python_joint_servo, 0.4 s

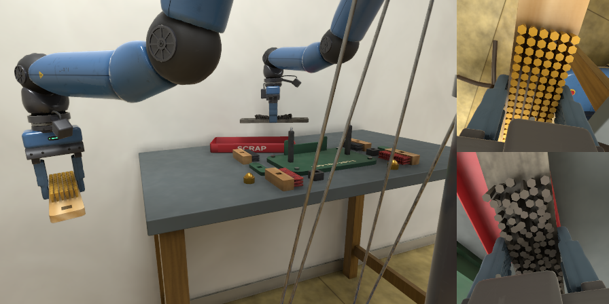R joints 16 26 69 0 -96 -55, 576 -352 936, -1 -1 -100, 63 -78 0, 51. L joints 24 13 80 0 -93 -32, 479 395 882, 0 -1 -100, -13 -99 1, 51. Torso joints 812. Base. Camera -153 476 1083, 75 -61 -25, -64 -77 -3
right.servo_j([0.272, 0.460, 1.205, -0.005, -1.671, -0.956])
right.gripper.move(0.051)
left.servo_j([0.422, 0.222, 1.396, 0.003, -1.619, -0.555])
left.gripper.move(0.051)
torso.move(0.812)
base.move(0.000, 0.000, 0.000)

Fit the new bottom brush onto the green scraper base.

right.servo_j([0.287, 0.455, 1.212, 0.004, -1.668, -0.970])
right.gripper.move(0.041)
left.servo_j([0.411, 0.207, 1.428, -0.003, -1.631, -0.544])
left.gripper.move(0.041)
base.move(0.015, 0.034, 0.078)
